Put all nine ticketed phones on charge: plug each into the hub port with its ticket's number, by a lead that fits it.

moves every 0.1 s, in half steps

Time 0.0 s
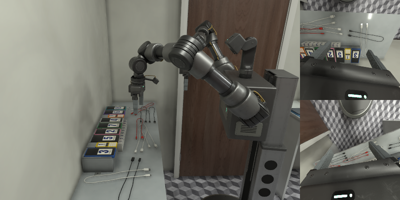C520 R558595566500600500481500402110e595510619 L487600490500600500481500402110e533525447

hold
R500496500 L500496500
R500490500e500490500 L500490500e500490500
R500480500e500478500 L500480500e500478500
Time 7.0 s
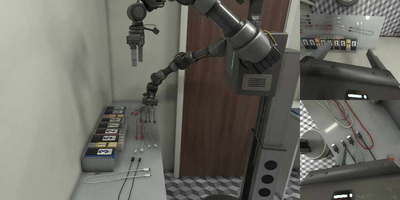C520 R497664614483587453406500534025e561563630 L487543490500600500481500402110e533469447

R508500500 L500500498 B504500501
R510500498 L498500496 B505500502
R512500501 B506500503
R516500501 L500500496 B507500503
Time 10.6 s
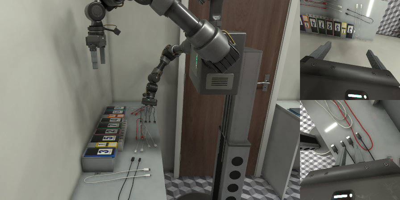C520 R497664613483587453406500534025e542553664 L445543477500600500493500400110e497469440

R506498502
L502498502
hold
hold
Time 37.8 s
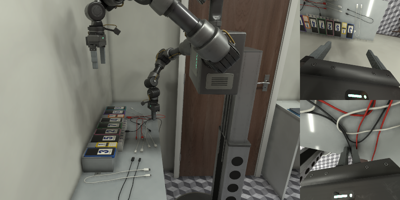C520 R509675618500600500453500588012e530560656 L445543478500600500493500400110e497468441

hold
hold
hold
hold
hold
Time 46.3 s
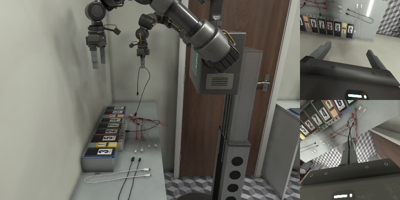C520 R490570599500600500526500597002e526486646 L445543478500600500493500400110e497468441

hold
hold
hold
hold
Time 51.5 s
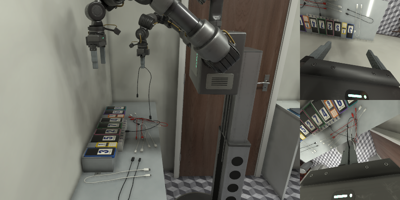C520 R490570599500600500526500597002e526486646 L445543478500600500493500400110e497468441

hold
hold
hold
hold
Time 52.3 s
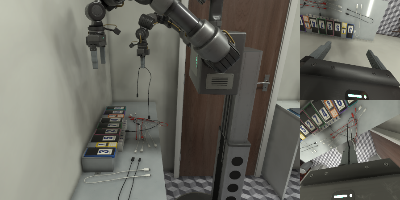C520 R490570599500600500526500597002e526486646 L446543478500600500493500400110e497468441

hold
hold
hold
hold
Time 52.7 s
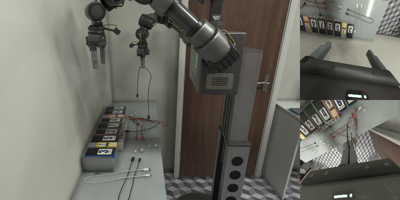C520 R490570599500600500526500597002e526486646 L446543478500600500493500400110e497468441

hold
hold
hold
hold
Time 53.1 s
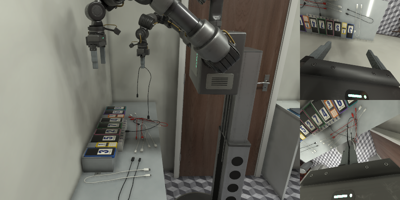C520 R490570599500600500526500597002e526486646 L446543478500600500493500400110e497468441

hold
hold
hold
R497488522500498502500e522482503
R494478548502498504500e541478516
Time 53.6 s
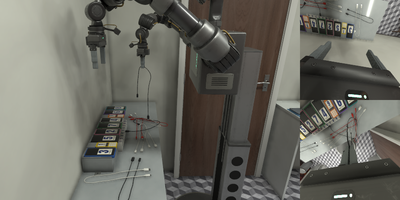C520 R490569601500600500525500597002e528484647 L445543478500600500493500400110e497468441

R493478564502498506500e545494528
R493486570502496506500e543506532
R493494572502496506500
R493500574502498504500
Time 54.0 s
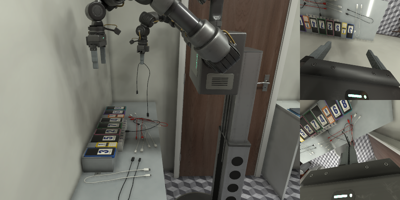C520 R488566615495600501523500597002e537485653 L446543478500600500493500400110e497468441

R495504572502498504500
R495508570502498504500
R497516568502498504500
R497524566502498502500
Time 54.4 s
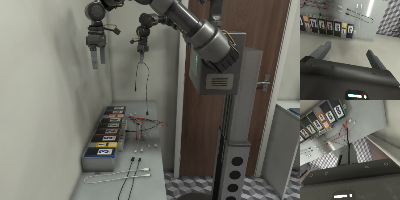C520 R487568630493600501521501598002e544491660 L445543478500600500493500400110e497468441

R499536562
R499544556e515530519
R502552550e513530517
R502554546e511538519
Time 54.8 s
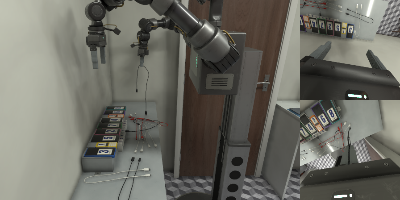C520 R487577642493600501521500598002e547497664 L445543478500600500493500400110e497468441

R502556544
R502556544500500500500
R502554544500500498500
R500556546500502498500
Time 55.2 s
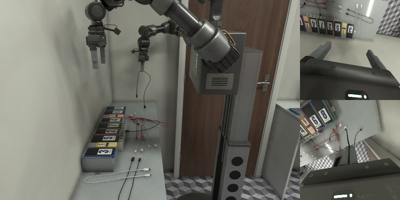C520 R488589652494600501521500598002e548505667 L446543478500600500493500400110e497468441

R498554544
R498554544500502500500e504538510
R498554546500502500500e498542508
R498556546500504500500e496542506
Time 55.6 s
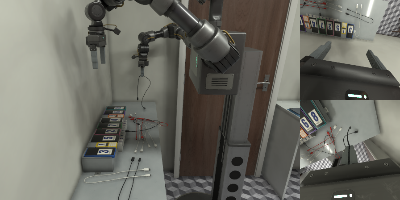C520 R487601661495600501522500597002e548513668 L445543478500600500493500400110e497468441

R496556544e494538504
R496558544502502500500e490538502
R494558542502502500500e492536502
R492558538e488538499
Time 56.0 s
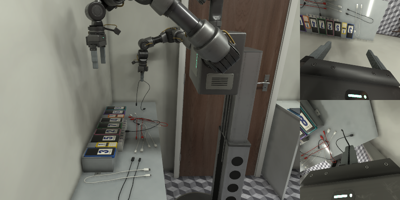C520 R486613671495600501524500597002e546521669 L446543478500600500493500400110e497468441

R490558536500502502500e488538499
R492560536500502502500
R492560536500502502500
R490560536502502502500
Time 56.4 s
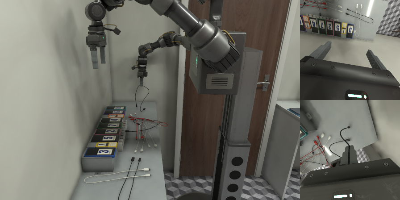C520 R484626678495600501525500597002e542528668 L446543478500600500493500400110e497468441

R488560534502502504500
R487562531502502504500
R483562527502504506500
R477564523504504508500
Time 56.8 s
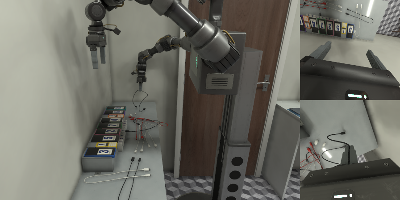C520 R481639685492600502527500596002e536536665 L446543478500600500493500400110e497468441

R471562519503504512500
R465562512503504514500
R463562510505504514500
R461560510505504516500
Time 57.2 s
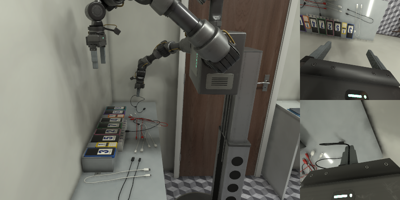C520 R475653689484599505530500595002e531547660 L446543478500600500493500400110e497468441

R462560508505504516500
R464560508505504516500
R464556508505504514500
R468552509505504514500
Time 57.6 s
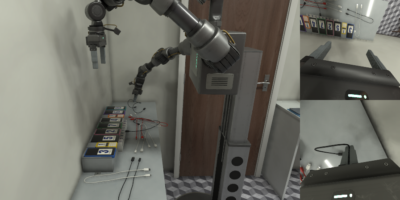C520 R467666691474596509533500595002e526560653 L446543478500600500493500400110e497468441

R474540505504502510500
R482528503504502508500
R488512501
hold
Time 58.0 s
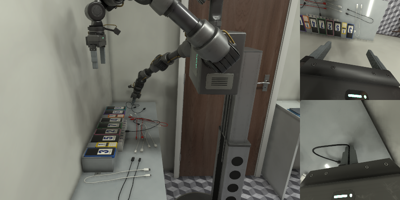C520 R463672692468594512534500594002e524570646 L445543478500600500493500400110e497468441

R500500500
hold
hold
hold
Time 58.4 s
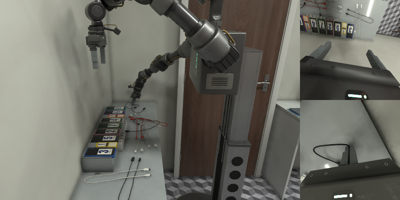C520 R463672692468594512534500594002e523570646 L446543478500600500493500400110e497468441

hold
hold
hold
hold
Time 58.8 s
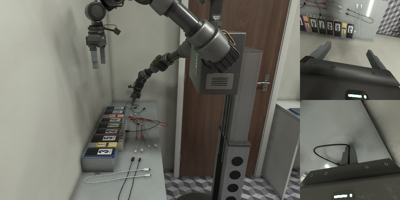C520 R463672692468594512534500594002e523570646 L446543478500600500493500400110e497468441

hold
hold
hold
hold
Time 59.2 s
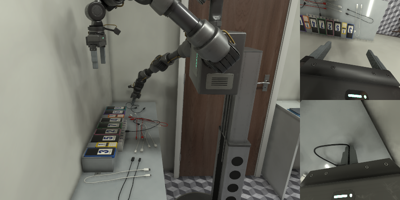C520 R463672692468594512534500594002e523570646 L445543478500600500493500400110e497468441

hold
hold
hold
hold
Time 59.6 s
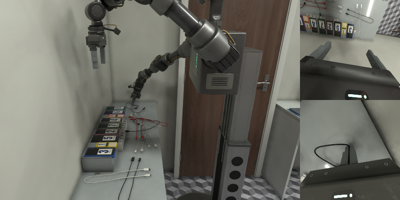C520 R463672692468594512534500594002e523570646 L446543478500600500493500400110e497468441

hold
hold
hold
hold
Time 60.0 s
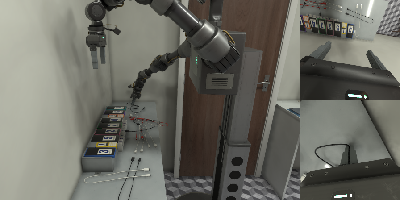C520 R463672692468594512534500594002e523570646 L446543478500600500493500400110e497468441

hold
hold
hold
hold
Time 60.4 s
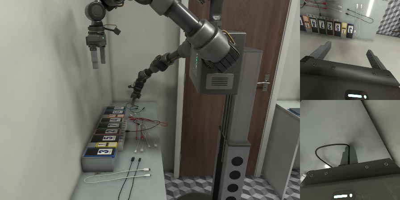C520 R463672692468594512534500594002e523570646 L446543478500600500493500400110e497468441

hold
hold
hold
hold
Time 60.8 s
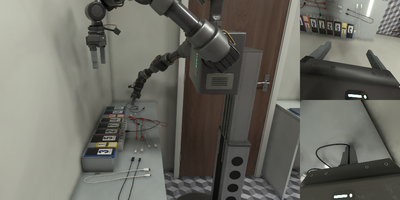C520 R463672692468594512534500594002e523570646 L446543478500600500493500400110e497468441

hold
hold
hold
hold
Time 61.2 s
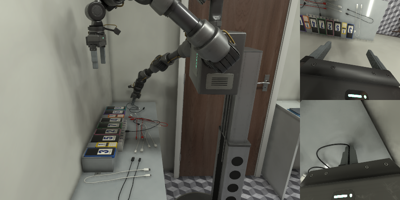C520 R463672692468594512534500594002e523570646 L446543478500600500493500400110e497468441

hold
hold
hold
hold
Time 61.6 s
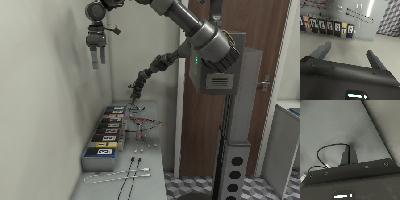C520 R463672692468594512534500594002e523570646 L446543478500600500493500400110e497468441

hold
hold
hold
hold
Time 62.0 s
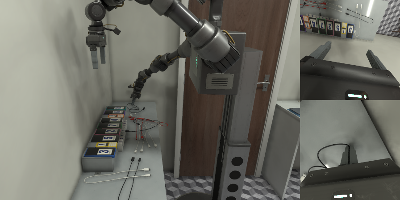C520 R463672692468594512534500594002e523570646 L446543478500600500493500400110e497468441

hold
hold
hold
hold
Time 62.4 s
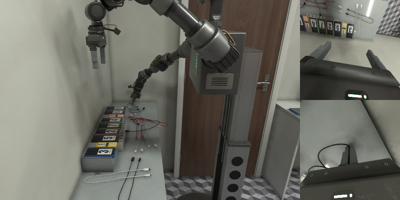C520 R463672692468594512534500594002e523570646 L446543478500600500493500400110e497468441

hold
hold
hold
hold
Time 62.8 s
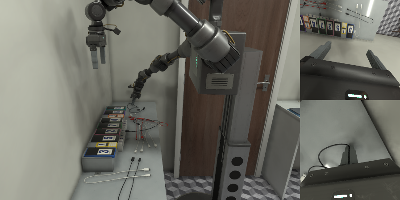C520 R463672692468594512534500594002e523570646 L446543478500600500493500400110e497468441

hold
hold
hold
hold
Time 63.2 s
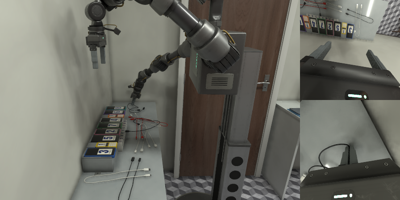C520 R463672692468594512534500594002e523570646 L446543478500600500493500400110e497468441

hold
hold
hold
hold
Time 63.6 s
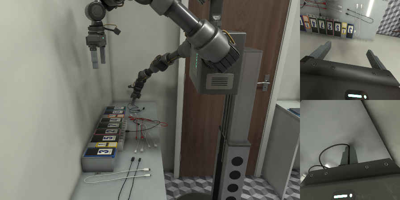C520 R463672692468594512534500594002e523570646 L446543478500600500493500400110e497468441

hold
hold
hold
hold
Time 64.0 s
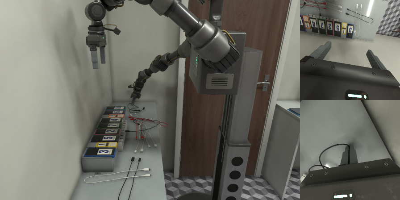C520 R463672692468594512534500594002e523570646 L446543478500600500493500400110e497468441

hold
R500498500500500500532
hold
hold
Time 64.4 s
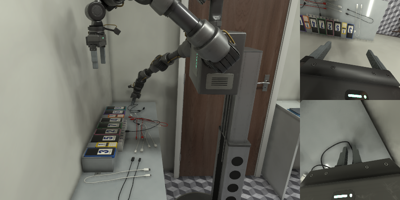C520 R463672692468594512534500594023e523570646 L445543478500600500493500400110e497468441

hold
hold
hold
hold
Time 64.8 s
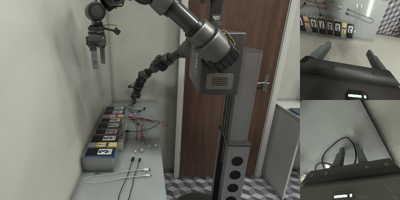C520 R463672692468594512534500594034e523570646 L446543478500600500493500400110e497468441

R500482500
R500456500
R508432494500498498500
R519422483498494496500
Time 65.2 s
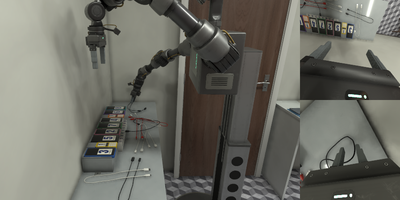C520 R463664691468594512534500594034e527560654 L445543478500600500493500400110e497468441

R527428475496492492500
R529438471496490490500
R527452473496490490500
R523464477496492492500
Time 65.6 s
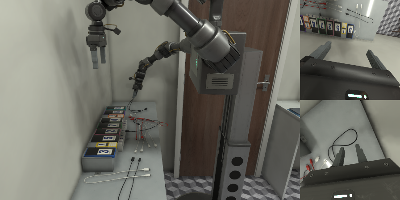C520 R469651686473596508527500596034e534546662 L446543478500600500493500400110e497468441

R515478487
hold
hold
hold
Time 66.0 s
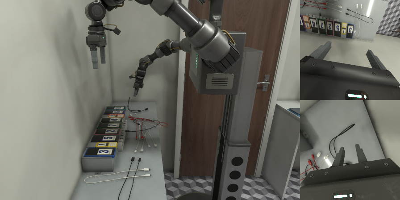C520 R471648684475597507526500597034e536543664 L446543478500600500493500400110e497468441

hold
R500500498
hold
hold
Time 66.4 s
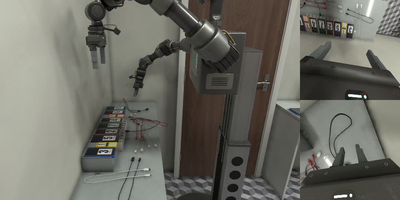C520 R471648684475597507526500597034e536543664 L445543478500600500493500400110e497468441

hold
hold
hold
hold
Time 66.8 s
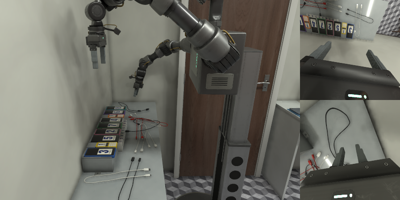C520 R471648684475597506526500597034e536543664 L445543478500600500493500400110e497468441

hold
hold
hold
hold
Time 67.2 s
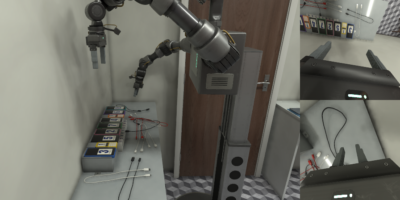C520 R471648684475597507526500597034e536543664 L446543478500600500493500400110e497468441

hold
hold
hold
hold
